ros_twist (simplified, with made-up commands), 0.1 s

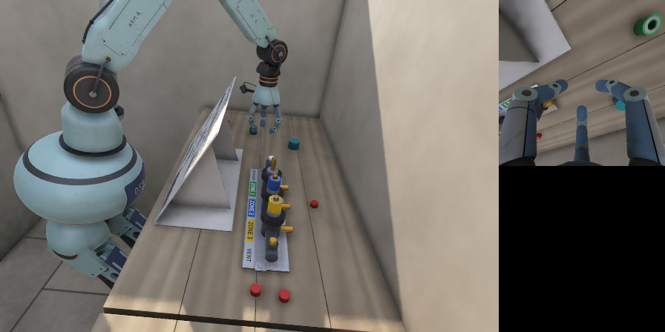R 415 219 102, 0 0 -100, 85 53 0, 49, tips 0 -33 147, 28 16 146, -28 16 146. Base. Camera 370 -713 521, 1 85 -53, 100 4 8

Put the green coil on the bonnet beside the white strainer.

twist: {linear: {x: -0.044, y: 0.223, z: -0.069}, angular: {x: 0.00, y: 0.00, z: 0.00}}
gripper: {position: 0.050}
thumb: {thumb_x: 0.000, thumb_y: 0.000, thumb_z: 0.000}
index: {index_x: 0.000, index_y: 0.000, index_z: 0.000}
middle: {middle_x: 0.000, middle_y: 0.000, middle_z: 0.000}
cmd_vel: {linear: {x: 0.000, y: 0.000}, angular: {z: 0.00}}
